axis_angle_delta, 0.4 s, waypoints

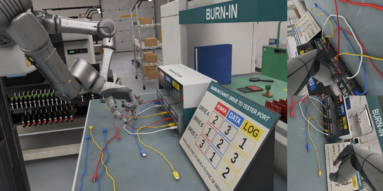R 511 -375 207, 35 -45 -82, 80 60 1, 15, tips 15 29 134, 17 72 136, 7 47 80, -11 43 71. L 606 144 101, 76 53 -38, -47 85 24, 2, tips 16 -35 135, 18 -58 136, 7 -48 68, -11 -46 60. Base. Camera 459 -1195 523, 12 95 -28, 99 -15 -7

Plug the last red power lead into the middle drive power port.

right position: 0.0 0.0 0.0; gripper: 1.4; thumb: 0.0 0.0 0.1; index: 0.0 0.0 0.0; middle: 0.0 0.0 0.0; ring: 0.0 0.0 0.0
left position: 5.0 -0.3 -4.3; rotation: -0.34 0.15 -0.93 18.9; gripper: 0.0; thumb: 0.0 -2.9 -1.1; index: 0.5 2.7 -1.3; middle: 0.0 0.1 0.0; ring: 0.0 0.0 0.0
base: 0.0 0.0 0.0
